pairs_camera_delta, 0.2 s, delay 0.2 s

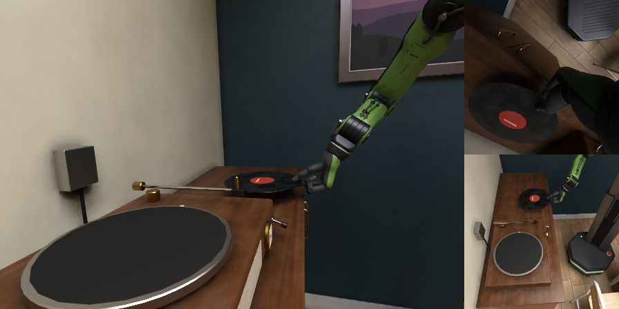R 202 87 771, -91 30 27, 33 94 8, 0, tips 15 38 125, 17 53 126, 6 44 74, -10 40 66. Camera 1172, -5 -99 -16

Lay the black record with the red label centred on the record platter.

position x=-3 y=-41 z=-6 rotation rx=+0.5 ry=-0.2 rz=+2.5 thumb thumb_x=+5 thumb_y=+38 thumb_z=-22 index index_x=+7 index_y=-34 index_z=-21 middle middle_x=+0 middle_y=+0 middle_z=-5 ring ring_x=+0 ring_y=+0 ring_z=-5
